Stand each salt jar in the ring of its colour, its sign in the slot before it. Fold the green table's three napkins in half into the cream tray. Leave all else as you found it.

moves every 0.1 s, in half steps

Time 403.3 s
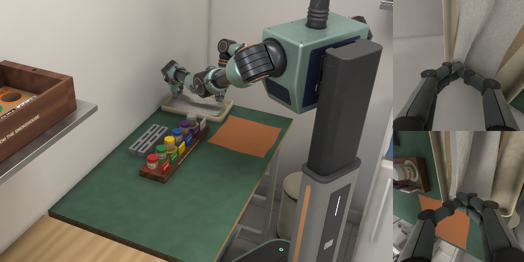C533 R528758722484591461534542584000t500496642i512506645m488504645e594699688 L482760743510576564475564428000t500506643i512499645m488495645e515695638

R497522482496502501500 L498510484498500501500
R498522484496502501500 L499514486
R499520488497500502500 L500512487498498501500
R500518490 L501510489
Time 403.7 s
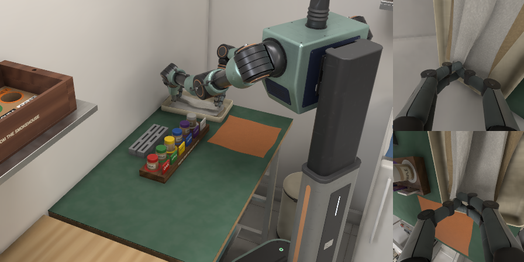C533 R527763719483589459534545583000t500496642i512506645m488504645e594699687 L481764740509577563475563427000t500506643i512499645m488495645e515697637

R502512493498500501500 L501504492498500501500
hold
hold
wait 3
R502498499
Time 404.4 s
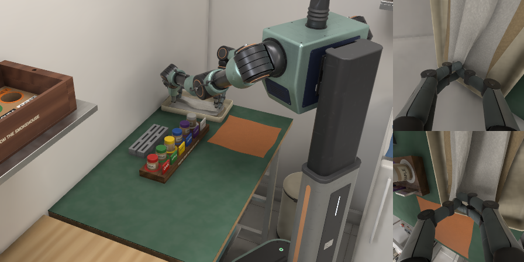C533 R527764719482589458534545582000t500496642i512506645m488504645e594699688 L481764740509577563474563427000t500506643i512499645m488495645e515697637

hold
hold
hold
R503494500 L503494498
R504490502 L504490499503500500500
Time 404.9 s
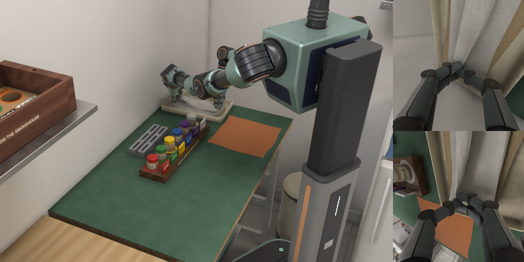C533 R527764719483589458534545582000t500496642i512506645m488504645e594698688 L481764740509577563474563427000t500506643i512499645m488495645e515696637

R506484505 L507486502
R508480507 L508484504
R507476510 L508480507502500499500
R509476511502500499500 L506480508
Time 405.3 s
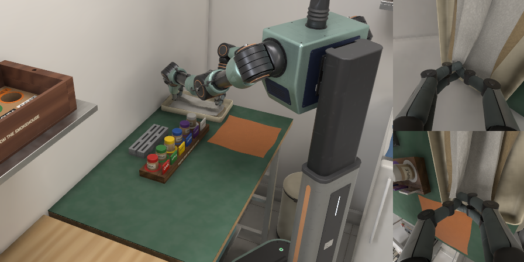C533 R528761721482589458534545582000t500496642i512506645m488504645e594698689 L482762742509576564474564427000t500506643i512499645m488495645e515697637

R510476513 L506482508502500499500
R508478514 L507482510503500500500
R507480512 L508484507503500500500
R509480511502500499500 L509482508503500500500
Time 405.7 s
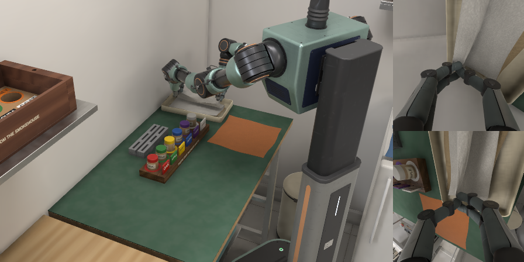C533 R529757724483590459534544583000t500496642i512506645m488504645e594697691 L483759744510575565475565428000t500506643i512499645m488495645e516696638

R509480511 L509484508503500498500
R510480513 L507484510504500499500
R508478514 L507484510504498499500
R509478516 L510482510507498500500
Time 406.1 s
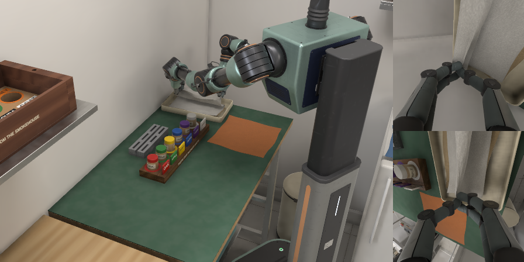C533 R530753727483590460534544583000t500496642i512506645m488504645e595696692 L484756747510574567476567430000t500506643i512499645m488495645e516694639

R509478516 L511484511507498500500
R511480517 L510486510507498500500
R509482516 L509486511506496501500
R509484516 L509488511504496499500
